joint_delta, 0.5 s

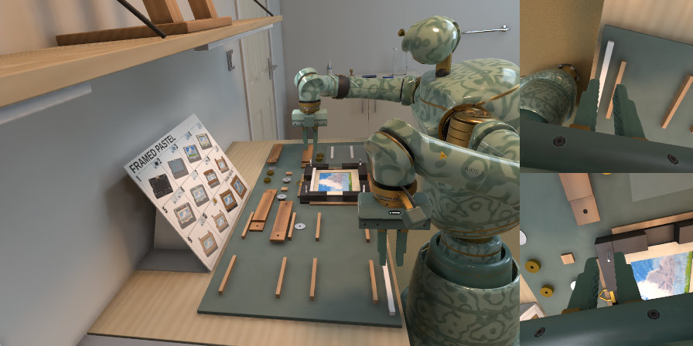R joints 109 16 -77 92 -133 129 120, 517 -29 104, 2 2 -100, -100 -2 -2, 19. L joints 111 105 -76 105 150 -142 -34, 332 575 108, -1 -1 -100, 100 -1 -1, 17. Torso joints 191. Base. Camera 414 1149 531, 22 -89 -40, -98 -19 -10

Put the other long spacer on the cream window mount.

R502512497505504502493500 L505506483518482524494500 B500500500
